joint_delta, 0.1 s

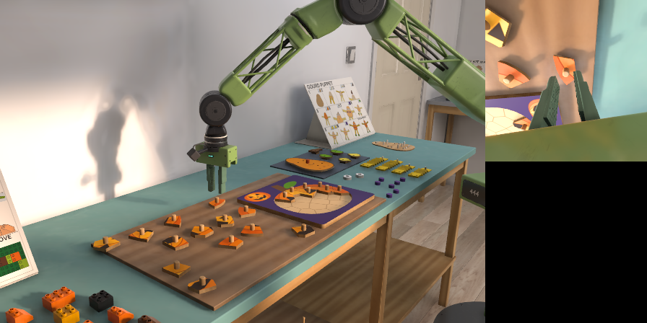R joints 13 50 83 0 47 -54, 963 -202 46, 0 0 -100, 66 -75 0, 25. Torso joints 557. Base. Camera 1265 1012 497, -29 -92 -28, -96 30 0

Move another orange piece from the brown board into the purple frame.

R500501501500497500500 B500500500
